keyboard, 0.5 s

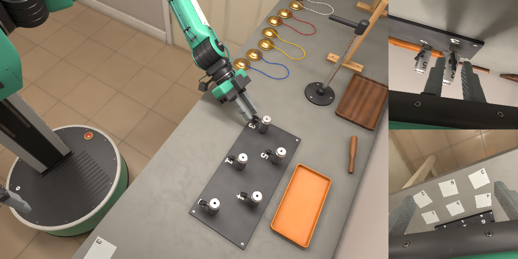R -337 454 75, 0 100 0, 70 0 72, 110. L 161 646 440, 59 52 -61, 65 14 75, 24. Camera 694, 0 86 51, 100 1 0

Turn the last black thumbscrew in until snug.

L> d7 f6 s8 x4
